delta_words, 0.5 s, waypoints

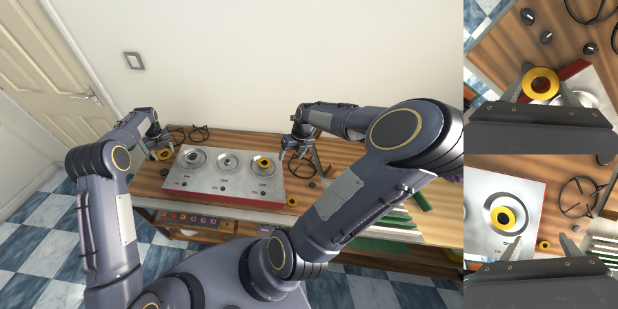R 258 520 439, 0 100 1, 99 0 14, 76. L -341 584 515, 0 100 0, 76 0 65, 75. Base. Head -18 49. Camera 1545, 0 75 66, 100 0 0

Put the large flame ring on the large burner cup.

R right 0 L right 108 up 34 near 2 tipaway 0 close 10 B500500500 E501500
